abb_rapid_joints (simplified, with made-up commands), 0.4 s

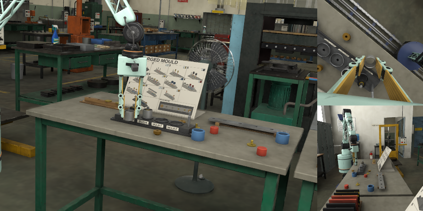R joints 65 33 113 0 33 -96, 325 -627 72, 0 0 -100, -51 86 0, 43. Torso joints 83. Base. Camera -1049 -1403 481, 88 41 -23, 44 -90 8
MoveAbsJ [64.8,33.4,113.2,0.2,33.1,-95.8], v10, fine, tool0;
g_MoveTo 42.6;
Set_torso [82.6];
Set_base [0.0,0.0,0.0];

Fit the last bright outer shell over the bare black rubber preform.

MoveAbsJ [61.8,30.6,110.8,-0.1,38.6,-113.9], v150, fine, tool0;
g_MoveTo 33.6;
